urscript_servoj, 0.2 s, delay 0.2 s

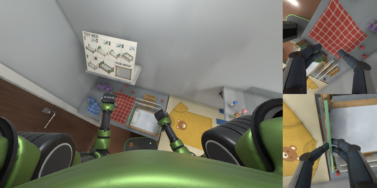R joints -16 -21 97 -27 -98 -51, 281 -203 111, 4 9 -100, 37 93 9, 0, tips 0 -8 145, 12 9 146, -12 9 146. L joints -5 -10 109 -13 -61 -159, 463 208 234, 0 0 -100, 97 22 0, 42, tips 0 30 145, 12 -29 147, -12 -29 147. Torso joints 839. Base. Camera 96 -4 1066, 47 -3 -88, -6 -100 0
servoj([-0.2855, -0.3608, 1.6966, -0.4722, -1.7165, -0.8857]) # right
rq_move(255) # right
set_thumb([0.000, -0.008, 0.145]) # right
set_index([0.012, 0.009, 0.146]) # right
set_middle([-0.012, 0.009, 0.146]) # right
servoj([-0.0912, -0.1775, 1.8942, -0.2305, -1.0566, -2.7803]) # left
rq_move(170) # left
set_thumb([0.000, 0.030, 0.145]) # left
set_index([0.012, -0.029, 0.147]) # left
set_middle([-0.012, -0.029, 0.147]) # left
set_torso([0.839])
set_base([0.000, 0.000, 0.0000])

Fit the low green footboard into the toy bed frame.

servoj([-0.2861, -0.3413, 1.6201, -0.4689, -1.6651, -0.8583]) # right
rq_move(254) # right
set_thumb([0.000, 0.009, 0.137]) # right
set_index([0.012, -0.008, 0.138]) # right
set_middle([-0.012, -0.008, 0.138]) # right
